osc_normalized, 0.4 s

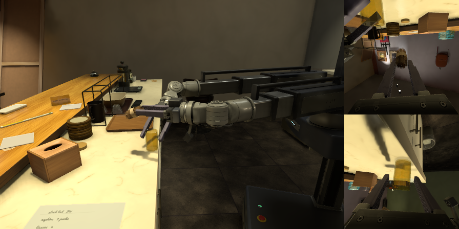R 687 410 50, 13 82 -56, -99 16 0, 66. L 690 468 170, 100 -8 -6, 7 100 -5, 31. Camera 413 1062 378, 27 -91 -33, -96 -28 -1

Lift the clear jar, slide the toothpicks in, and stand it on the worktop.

[0.009, 0.043, -0.058, -0.069, 0.019, 0.000, -0.05, 0.000, 0.000, 0.000, 0.000, 0.000, 0.000, 0.29]
